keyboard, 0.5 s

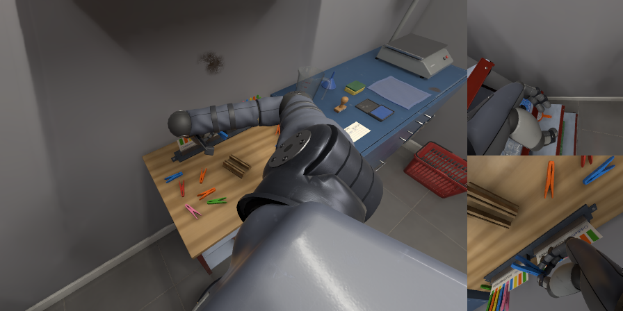R -76 521 540, 55 30 78, -48 88 0, 4, tips 14 39 123, 23 58 125, 6 58 124, -10 43 56, -22 42 51. L -610 453 -108, 0 100 0, 93 0 -35, 36, tips 15 -21 124, 24 -72 125, 6 -73 125, -10 -40 66, -21 -39 60. Base. Head -58 52. Camera 664, 0 79 62, 100 0 0

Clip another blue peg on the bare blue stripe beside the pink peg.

R> d26 r24 w50 i32 e21 j21 x4 L> x1
